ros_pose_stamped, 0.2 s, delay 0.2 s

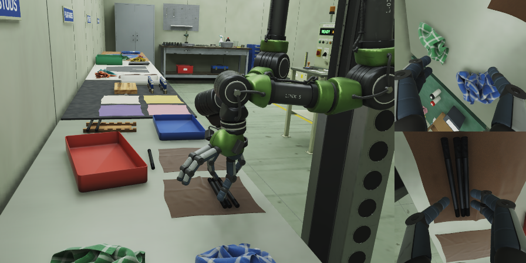R 302 -17 885, 9 0 -100, 100 0 9, 38, tips 0 -29 146, 12 27 147, -12 27 147. L 425 224 965, 52 19 -84, -79 -27 -55, 108, tips 0 63 146, 12 -62 147, -12 -62 147. Base. Camera 609 937 1316, -21 -93 -29, -98 21 4
right_pose: {position: {x: 0.3024, y: -0.0169, z: 0.8845}, orientation: {x: 0.706, y: 0.706, z: 0.032, w: 0.029}}
right_gripper: {position: 0.0384}
right_thumb: {thumb_x: 0.0000, thumb_y: -0.0287, thumb_z: 0.1457}
right_index: {index_x: 0.0115, index_y: 0.0268, index_z: 0.1469}
right_middle: {middle_x: -0.0115, middle_y: 0.0267, middle_z: 0.1471}
left_pose: {position: {x: 0.4253, y: 0.2245, z: 0.9646}, orientation: {x: -0.779, y: 0.557, z: -0.163, w: 0.237}}
left_gripper: {position: 0.1076}
left_thumb: {thumb_x: 0.0000, thumb_y: 0.0630, thumb_z: 0.1458}
left_index: {index_x: 0.0115, index_y: -0.0617, index_z: 0.1469}
left_middle: {middle_x: -0.0115, middle_y: -0.0617, middle_z: 0.1469}
base: {forward: 0.0000, left: 0.0000, turn_left: 0.000}

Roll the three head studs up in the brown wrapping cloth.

right_pose: {position: {x: 0.2924, y: -0.0357, z: 0.8792}, orientation: {x: 0.707, y: 0.707, z: 0.028, w: 0.026}}
right_gripper: {position: 0.0411}
right_thumb: {thumb_x: 0.0000, thumb_y: -0.0300, thumb_z: 0.1456}
right_index: {index_x: 0.0115, index_y: 0.0283, index_z: 0.1469}
right_middle: {middle_x: -0.0115, middle_y: 0.0282, middle_z: 0.1471}
left_pose: {position: {x: 0.3884, y: 0.1981, z: 0.9445}, orientation: {x: -0.765, y: 0.597, z: -0.138, w: 0.200}}
left_gripper: {position: 0.0740}
left_thumb: {thumb_x: 0.0000, thumb_y: 0.0451, thumb_z: 0.1459}
left_index: {index_x: 0.0115, index_y: -0.0437, index_z: 0.1469}
left_middle: {middle_x: -0.0115, middle_y: -0.0437, middle_z: 0.1469}
base: {forward: 0.0000, left: 0.0002, turn_left: 0.000}
